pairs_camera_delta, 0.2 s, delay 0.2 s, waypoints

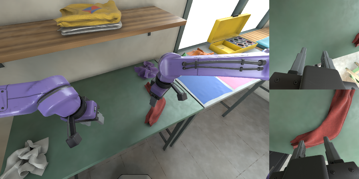R 102 48 547, -7 61 79, 66 -56 50, 49. L -149 118 441, 14 50 85, 99 -13 -9, 41. Base. Head 0 48. Camera 519, 0 -67 -74

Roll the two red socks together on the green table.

R: position x=-20 y=+42 z=-27 rotation rx=-0.3 ry=-0.1 rz=-6.5 grip=-3 | L: position x=+0 y=+0 z=+0 rotation rx=+0.0 ry=+0.3 rz=+0.1 | base forward=+0 left=+0 turn_left=+0.0 | head pan=+0.2 tilt=-0.1
